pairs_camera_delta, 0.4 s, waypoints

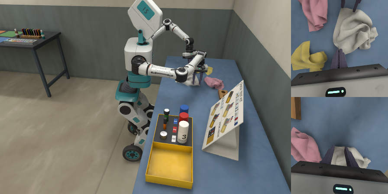R 431 -120 1668, 2 78 62, -100 -3 7, 42. L 415 -247 1821, 12 93 35, -91 24 -33, 2. Base. Camera 888, -1 -82 -57

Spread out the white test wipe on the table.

R: position x=+17 y=+1 z=+11 rotation rx=-1.0 ry=-0.8 rz=-0.4 | L: position x=+0 y=+0 z=+0 grip=+1 | base forward=+0 left=+0 turn_left=+0.0
